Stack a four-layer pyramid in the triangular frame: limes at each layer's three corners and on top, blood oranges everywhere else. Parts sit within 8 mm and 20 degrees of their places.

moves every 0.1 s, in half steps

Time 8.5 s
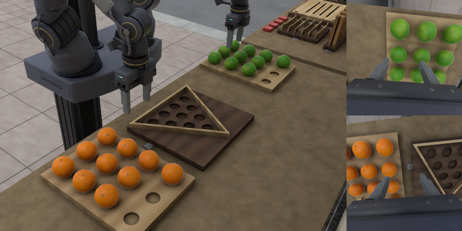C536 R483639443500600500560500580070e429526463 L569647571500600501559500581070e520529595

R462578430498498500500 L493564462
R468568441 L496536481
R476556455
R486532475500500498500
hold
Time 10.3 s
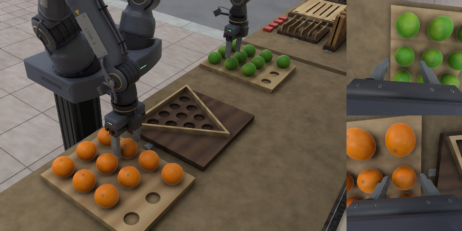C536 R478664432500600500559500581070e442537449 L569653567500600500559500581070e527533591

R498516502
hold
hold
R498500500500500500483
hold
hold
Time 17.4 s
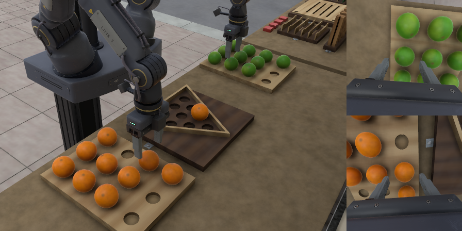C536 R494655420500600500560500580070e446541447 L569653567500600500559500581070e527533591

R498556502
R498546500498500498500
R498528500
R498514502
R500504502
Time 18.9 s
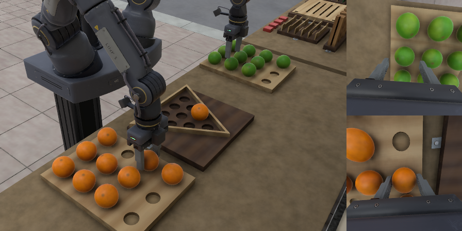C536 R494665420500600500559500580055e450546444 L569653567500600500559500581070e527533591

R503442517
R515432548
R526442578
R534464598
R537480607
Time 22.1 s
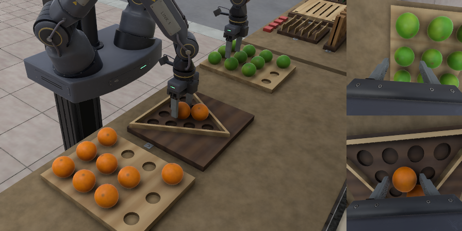C536 R517665481500600500559500581070e473541476 L569653568500600500559500581070e527533591

R498494500
R496468499
R491438496500502498500e456468487
R462430476500512498500e435456479
R430444452500524500500e423454477
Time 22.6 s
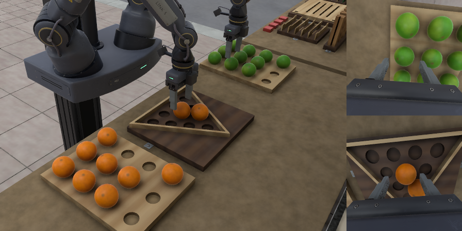C536 R515655479501600500561500579070e465535474 L569653568500600500559500581070e527533591

R410466438502530500500
R403482435502532500500
R401494434500532502500
R401500434500530502500
R401502434500530500500
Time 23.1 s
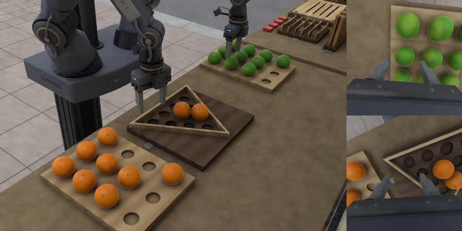C536 R493651465500600500579500562070e446528468 L569653567500600500559500581070e527533591

R399502432500532500500
R399502432498532500500
R404504437500530502500
R417508445500524502500
R433512457500516500500
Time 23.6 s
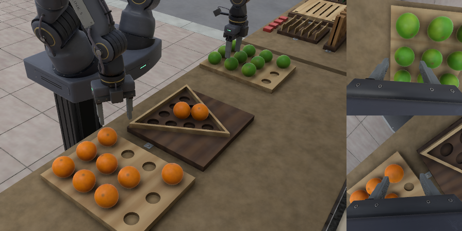C536 R466652446500600500593500536070e431526463 L569653567500600500559500581070e527533591

R462510476498508500500
hold
hold
R500498500
R498502500
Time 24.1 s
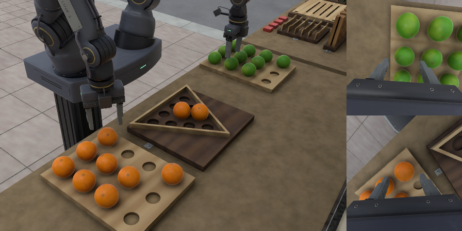C536 R462654443500600500594500533070e429526462 L569653567500600500559500581070e527533591

R500524500
R500546502
R500552502
R498546502
R498530502500500500500
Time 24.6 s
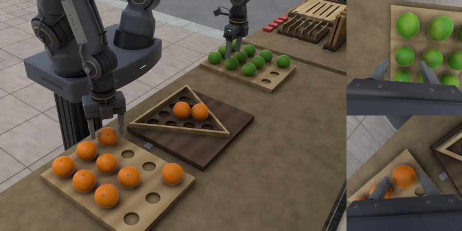C536 R462663443500600500594500533070e439531457 L569653567500600500559500581070e527533591

R498514502
R500504500
hold
hold
R498500502500500500483
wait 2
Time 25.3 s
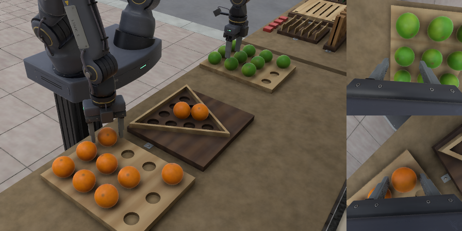C536 R462666443500600500594500533070e441532456 L569653567500600500559500581070e527533591

hold
hold
R498498500
R500492500
R504468503
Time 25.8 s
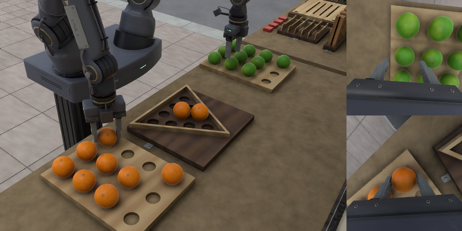C536 R462665443500600500594500533056e441532456 L569653567500600500559500581070e527533591

R513442507500502500500
R543434518500508500500
R576444529500512500500
R599464537500512500500
R604480540500514500500
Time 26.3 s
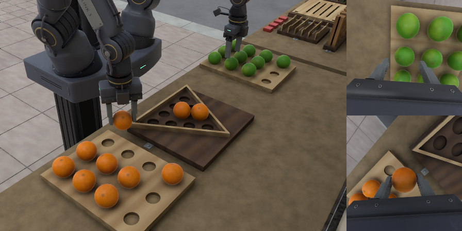C536 R476652448500600500596500527056e439527465 L569653567500600500559500581070e527533591

R604492542500514500500
R606496543500514498500
R608498543500512498500
R606500541500512498500
R604502540500514500500
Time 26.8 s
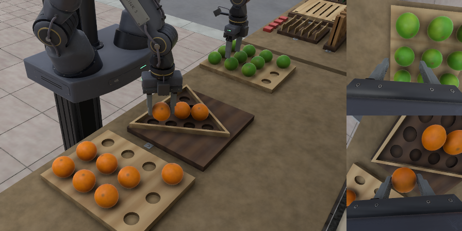C536 R504651459500600500599500515056e457531472 L569653567500600500559500581070e527533591

R602506540500514500500
R583516532500510498500
R563522524500506498500
R532516512
R509506504
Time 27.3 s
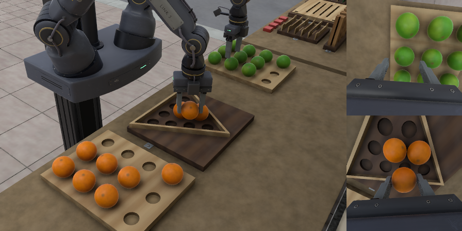C536 R523655467499600500600501507056e471539478 L569653568500600500559500581070e527533591

hold
R496498499
R498500500 L498502500
R496518499 L500524500
R496536499500502500500 L500546500
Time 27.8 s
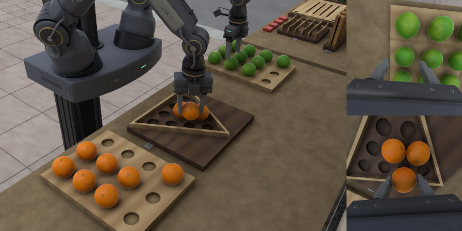C536 R523657467500600500600500507056e472540478 L569655568500600500559500581070e528534590

R496542501 L500552500
R498536502 L500546500
R495522503 L498528500
R498512502500500498500 L496514499
hold
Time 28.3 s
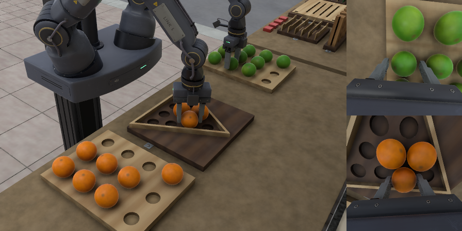C536 R523665467500600500600500506056e476544477 L569665568500600500559500581070e535539588

L498500500
hold
R498498500500500500514 L498498500500500500483
hold
hold
hold
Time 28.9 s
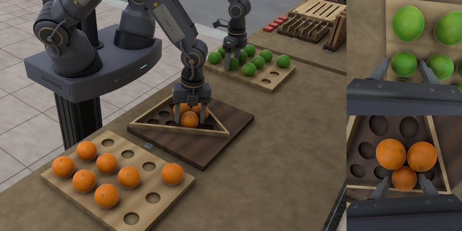C536 R523665467500600500600500506070e476544477 L569665568500600500559500581067e535539588

hold
hold
R496484499 L498482498
R496456499 L497456493
R493436482 L489438473
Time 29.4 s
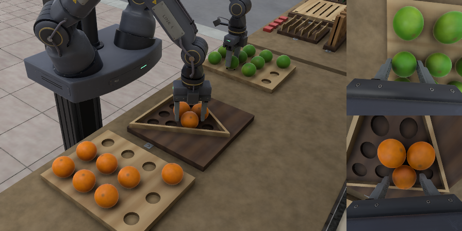C536 R523662467500600500600500506070e474542477 L569662567500600500559500581056e533537588

R487434449e455474469 L478436443
R479454417 L471452415
R476474400 L470470401
R475488396 L467486396
R475496394 L467494396
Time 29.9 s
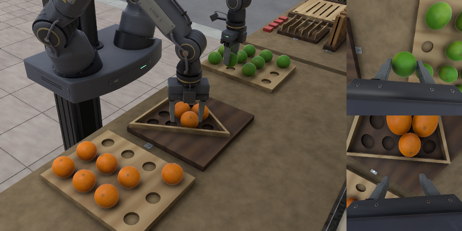C536 R519651448500600500600500506070e465539467 L563652547500600500559500581056e527532581

R474498391 L465496394
R474500393 L465498394
R474502393 L465498394
R475504396 L467498396
R477506406 L468498398
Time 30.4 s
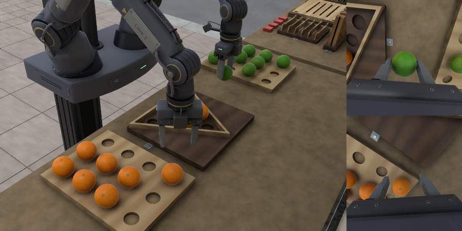C536 R513652420500600500600500506070e461544454 L555651519500600500559500581056e528535565

R482510421 L467498396
R488510447 L467498396e501524433
R494504477 L467498396e499526433
R496500497 L468498398e493528431
L466498398e489532429
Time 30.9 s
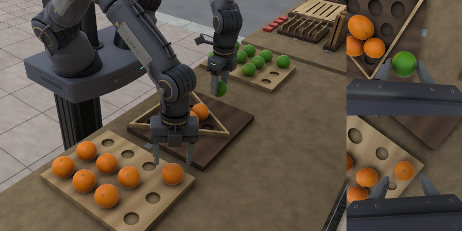C536 R510654408500600500600500506070e461549448 L546651492500600500559500581056e527540547

L468502398e487536428
L468506398e487540428
L471512409e488544433
L477520428
L486520457
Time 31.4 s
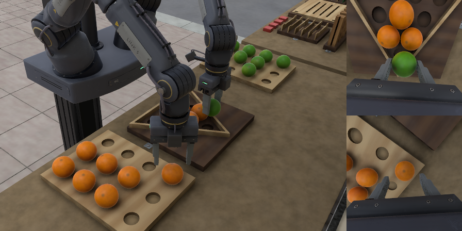C536 R510654407500600500600500506070e461549448 L539654468500600501559500581056e524550530

L494512480
hold
hold
hold
hold
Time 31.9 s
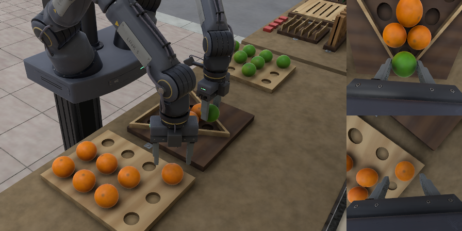C536 R510654408500600500600500506070e461549448 L538656465500600500559500581056e523552528

R501498504 L501498504
hold
R501498504
L499498504
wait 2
R500522502 L499516504
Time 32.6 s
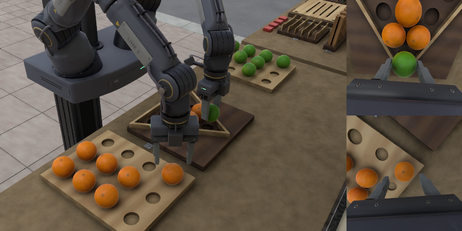C536 R510654408500600500600500506070e461549449 L539656466500600500559500581056e523552528

R499546504 L499536504
R499556504 L499544506
R498546502 L497534504
R498528502 L495520505
R498514502 L495510503
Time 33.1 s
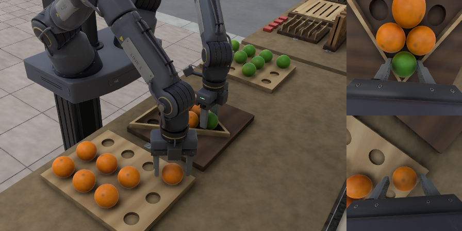C536 R510665408500600500600500506070e464554446 L538664466500600500559500581056e524556525

R500504502
hold
L500498502
R500498502500500500483 L500498502500500498514
hold
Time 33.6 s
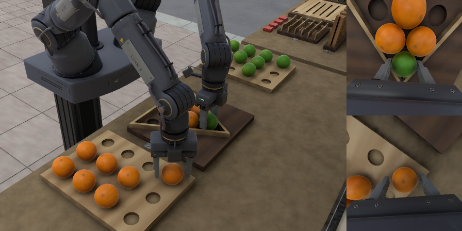C536 R510666408500600500600500506070e465555446 L538665466501600500559499581056e524556525

hold
hold
hold
hold
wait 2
R499480506 L499482504
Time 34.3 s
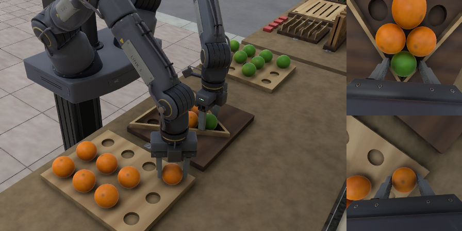C536 R510666408500600500600500506055e465555446 L538665466501600500559499581070e524556525

R500450510 L499452504
R505428529 L510432522500506500500
R510428563 L528434554500516500500
R517444593 L545454586500524502500
R520462608 L552474601500528502500
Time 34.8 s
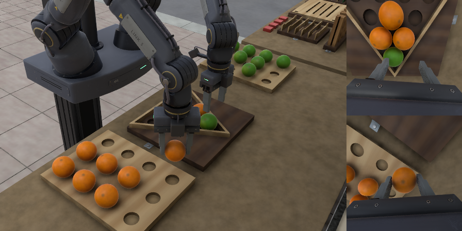C536 R512652419500600500600500506055e461544454 L543652475500600500567500575070e526546536

R521478616 L555488606500530500500
R521490614 L552496603500528500500
R521494616 L554500604500528500500
R521494616 L554500604500530500500
R521494616 L554500604500530500500
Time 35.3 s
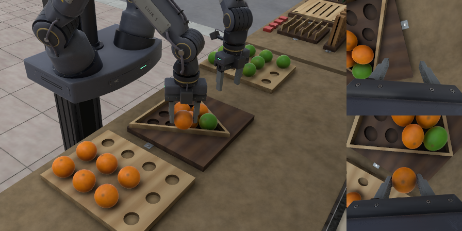C536 R518649448500600500600500506055e463537469 L557651502500600499584500555070e533541556

R521494616 L553500606502530498500
R519496616 L551500605502528498500
R519498614 L552500601500528500500
R519502614 L552500601500530500500
R519510612 L552500601500530500500
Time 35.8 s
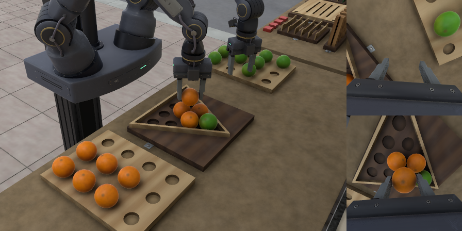C536 R523649478500600500600500506055e468534484 L571651529500600500595500531070e536540575

R515522601 L552500603500530500500
R510536575 L554502604500530500500
R506534542 L548504593500526498500
R501520516 L540510579500518498500
L523508551500510498500e511514529
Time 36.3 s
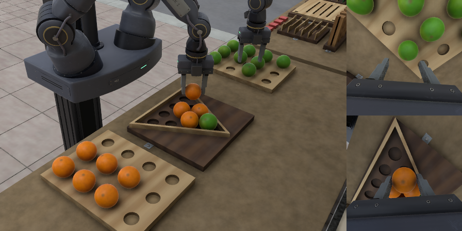C536 R526656495500600500600500506055e474538493 L584653553500600499600500508070e537541589

L511504527
hold
L496498497502500500500
hold
hold
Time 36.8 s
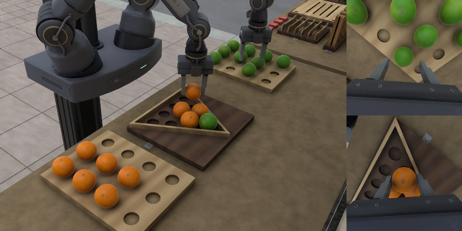C536 R526656494500600500600500506055e474538493 L586653556500600500600500507070e538542591

hold
L498498500
hold
R496498499
R496498497
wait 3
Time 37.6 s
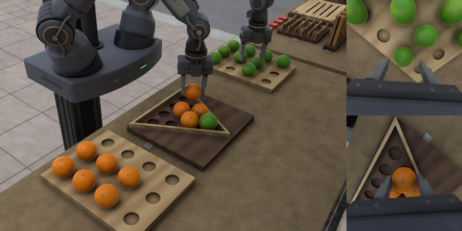C536 R526656494500600500600500506055e474538493 L586653556500600500600500507070e538542591

R496518499
R496538499
R496544497
R498538498
R498524498
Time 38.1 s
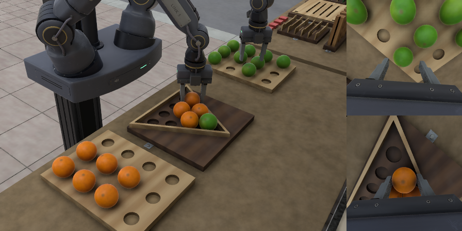C536 R526664494500600500600500506055e479542493 L586653556500600500600500507070e538542591

R496512497500498500514
hold
hold
hold
R498494500
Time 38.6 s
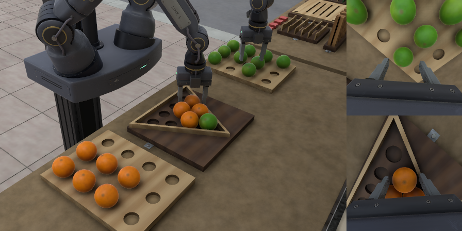C536 R526665493500600500600500507069e480543493 L586653556500600500600500507070e538542591

R498468500
R493442495
R473434468500490500500e449458468
R452444440500480500500
R438462419500474500500
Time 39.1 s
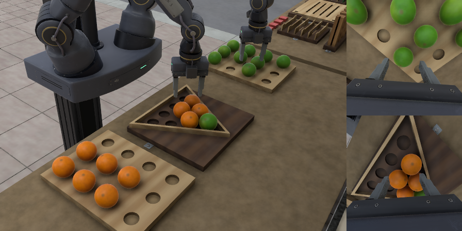C536 R520653485500600500599500516070e470536487 L586653556500600500600500507070e538542591

R431478414500470500500
R427492411500470500500
R429498411500470500500
R428500409500470500500
R429500411500472500500
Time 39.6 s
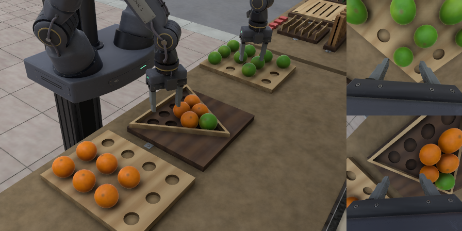C536 R502651462500600500591499542070e456531471 L586653556500600500600500507070e538543591

R427500411500472500500
R429500413500470502500
R429500411498470502500
R428500409498470500500
R429500411500472500500
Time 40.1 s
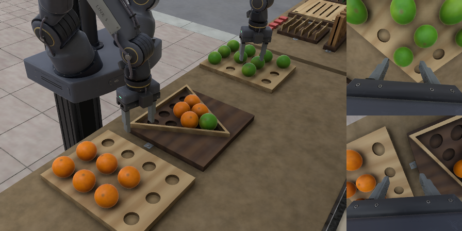C536 R484651439500600500577500564070e441530459 L586653556500600500600500507070e538543591

R429500411500472500500
R429502413500470500500
R433504414498472500500
R441510426498478500500
R454512442500484500500
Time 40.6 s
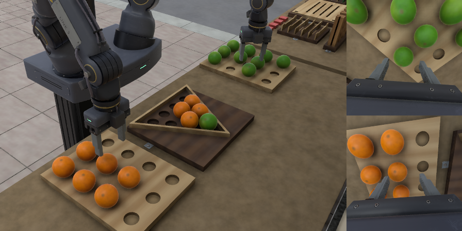C536 R468653418500600500561500579069e430533451 L586653556500600500600500507070e538543591

R473508468
hold
hold
hold
hold
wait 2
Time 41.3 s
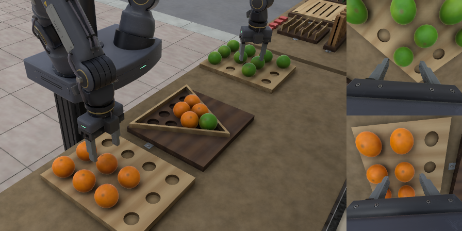C536 R466654415500600501559499581069e429534449 L586653556500600500600500507070e538543591

R499498504
hold
R500500502
hold
hold
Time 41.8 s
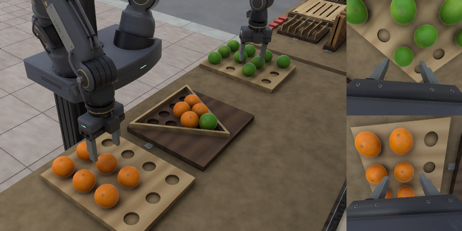C536 R466654416500600501559499581069e429534449 L586653556500600500600500507070e538543591

R500522500
R500546500498500500500
R498556500
R498548500
R498528502
